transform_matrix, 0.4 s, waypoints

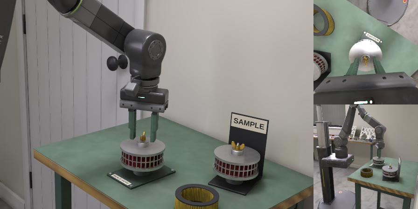R 505 -174 108, 0 0 -100, -34 94 0, 42. Base. Camera -449 -836 577, 79 52 -32, 56 -83 4
matrix: -0.942 -0.337 0.003 0.505 -0.337 0.942 0.003 -0.174 -0.004 0.002 -1.000 0.108; gripper: 0.042
base: 0.000 0.000 0.000

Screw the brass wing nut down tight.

matrix: -0.801 -0.599 -0.001 0.471 -0.599 0.801 0.003 -0.158 -0.001 0.003 -1.000 0.108
